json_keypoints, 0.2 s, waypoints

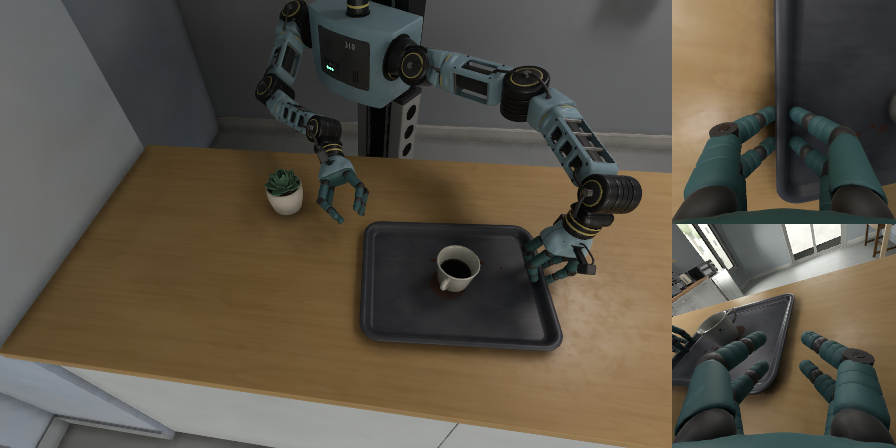R 485 351 79, 50 80 -35, 72 -60 -35, 35, tips 18 -26 131, 19 26 131, -19 26 131, -19 -26 131. L 305 730 18, 17 -11 -98, 62 -76 19, 12, tips 19 13 131, 19 -14 132, -19 -14 130, -19 14 131. Camera 889 745 716, -44 -47 -77, -69 73 -5
{"right": {"points": [425.5, 255.2, 120.8, 465.5, 367.2, 89.0, 505.0, 334.0, 69.4], "thumb": [18.4, -25.8, 130.9], "index": [18.6, 25.6, 130.8], "middle": [-18.6, 25.6, 131.2], "ring": [-18.6, -25.6, 130.8]}, "left": {"points": [284.7, 742.8, 135.7, 315.0, 718.1, 21.1, 295.5, 742.2, 15.1], "thumb": [18.8, 13.4, 131.2], "index": [18.6, -14.4, 132.0], "middle": [-18.6, -14.3, 129.9], "ring": [-18.6, 14.2, 131.4]}}

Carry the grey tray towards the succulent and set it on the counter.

{"right": {"points": [426.0, 255.6, 120.5, 465.9, 367.7, 88.7, 505.6, 334.2, 69.0], "thumb": [18.4, -25.7, 131.2], "index": [18.6, 26.5, 131.1], "middle": [-18.6, 26.0, 131.2], "ring": [-18.6, -25.6, 131.1]}, "left": {"points": [286.6, 742.7, 131.8, 313.9, 722.0, 16.3, 301.6, 737.3, 12.4], "thumb": [18.8, -2.4, 124.7], "index": [18.6, 9.1, 120.5], "middle": [-18.6, 2.6, 122.5], "ring": [-18.6, -8.3, 120.9]}}
